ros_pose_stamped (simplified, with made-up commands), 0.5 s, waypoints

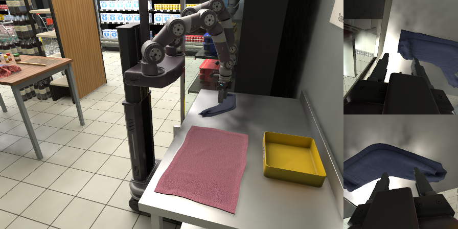R 402 45 932, -2 0 -100, -21 -98 0, 61. L 411 276 960, 1 0 -100, 11 -99 0, 56. Base. Camera 521 -1278 1533, -28 83 -48, 95 31 -2
right_pose: {position: {x: 0.4017, y: 0.0452, z: 0.9317}, orientation: {x: 0.994, y: -0.105, z: -0.011, w: 0.000}}
right_gripper: {position: 0.0605}
left_pose: {position: {x: 0.4114, y: 0.2761, z: 0.9601}, orientation: {x: -0.998, y: -0.056, z: -0.004, w: 0.000}}
left_gripper: {position: 0.0558}
base: {forward: 0.0000, left: 0.0000, turn_left: 0.000}

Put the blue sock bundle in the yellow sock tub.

right_pose: {position: {x: 0.4165, y: 0.0568, z: 0.9324}, orientation: {x: 0.969, y: -0.249, z: 0.000, w: -0.001}}
left_pose: {position: {x: 0.3977, y: 0.2772, z: 0.9628}, orientation: {x: -0.998, y: -0.068, z: -0.003, w: -0.001}}
left_gripper: {position: 0.0588}
